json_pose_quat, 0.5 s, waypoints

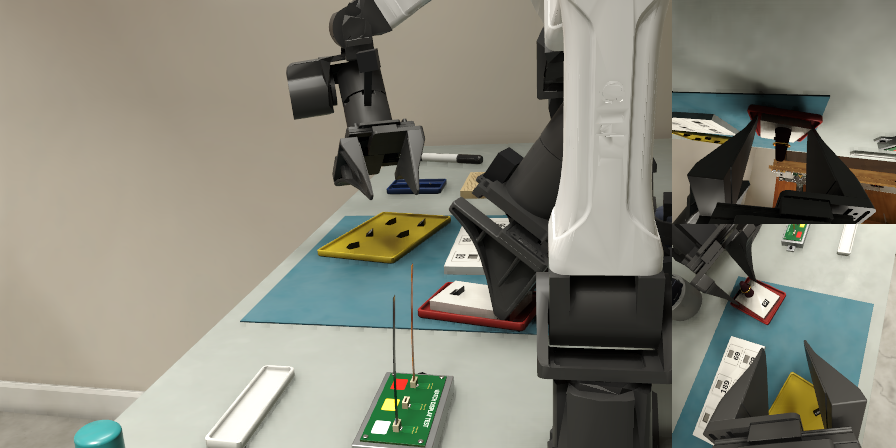R 304 -18 104, -33 55 -77, 85 53 1, 50. L 150 77 18, 57 -11 -82, 19 98 0, 65. Camera 36 765 298, 39 -88 -27, -92 -38 -8
{"right": {"position": [0.304, -0.018, 0.104], "rotation": [0.297, -0.453, -0.823, -0.171], "gripper": 0.050}, "left": {"position": [0.150, 0.077, 0.018], "rotation": [0.302, 0.091, 0.949, -0.029], "gripper": 0.065}}

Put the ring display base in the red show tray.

{"right": {"position": [0.303, -0.018, 0.104]}, "left": {"position": [0.148, 0.078, 0.042], "rotation": [0.300, 0.092, 0.949, -0.023], "gripper": 0.073}}
